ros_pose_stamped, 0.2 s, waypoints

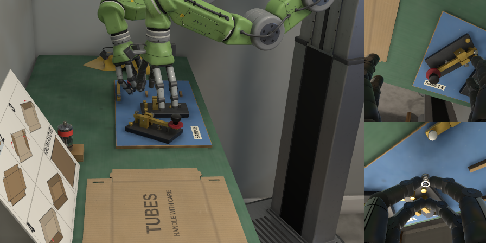R 553 -127 72, -22 26 -94, -76 -65 -1, 8, tips 18 -11 146, 18 13 146, -18 6 146, -18 -6 146. L 608 148 166, 0 0 -100, 0 -100 0, 126, tips 18 74 147, 18 -74 147, -18 -74 147, -18 74 147. Base. Camera 1149 1320 705, -42 -80 -43, -89 45 5
right_pose: {position: {x: 0.5529, y: -0.1275, z: 0.0716}, orientation: {x: -0.894, y: 0.412, z: 0.156, w: 0.076}}
right_gripper: {position: 0.0076}
right_thumb: {thumb_x: 0.0184, thumb_y: -0.0109, thumb_z: 0.1463}
right_index: {index_x: 0.0184, index_y: 0.0128, index_z: 0.1463}
right_middle: {middle_x: -0.0184, middle_y: 0.0061, middle_z: 0.1458}
right_ring: {ring_x: -0.0184, ring_y: -0.0061, ring_z: 0.1458}
left_pose: {position: {x: 0.6082, y: 0.1480, z: 0.1664}, orientation: {x: -1.000, y: 0.000, z: 0.001, w: 0.000}}
left_gripper: {position: 0.1261}
left_thumb: {thumb_x: 0.0184, thumb_y: 0.0740, thumb_z: 0.1466}
left_index: {index_x: 0.0184, index_y: -0.0741, index_z: 0.1465}
left_middle: {middle_x: -0.0184, middle_y: -0.0741, middle_z: 0.1465}
left_ring: {ring_x: -0.0184, ring_y: 0.0741, ring_z: 0.1465}
base: {forward: 0.0000, left: 0.0000, turn_left: 0.000}

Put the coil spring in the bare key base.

right_pose: {position: {x: 0.5255, y: -0.1009, z: 0.0935}, orientation: {x: -0.910, y: 0.375, z: 0.162, w: 0.068}}
right_gripper: {position: 0.0000}
right_thumb: {thumb_x: 0.0184, thumb_y: -0.0059, thumb_z: 0.1445}
right_index: {index_x: 0.0184, index_y: 0.0052, index_z: 0.1439}
right_middle: {middle_x: -0.0184, middle_y: 0.0003, middle_z: 0.1432}
right_ring: {ring_x: -0.0184, ring_y: -0.0003, ring_z: 0.1432}
left_pose: {position: {x: 0.6081, y: 0.1481, z: 0.1665}, orientation: {x: -1.000, y: 0.000, z: 0.000, w: 0.000}}
base: {forward: -0.0001, left: 0.0002, turn_left: 0.000}
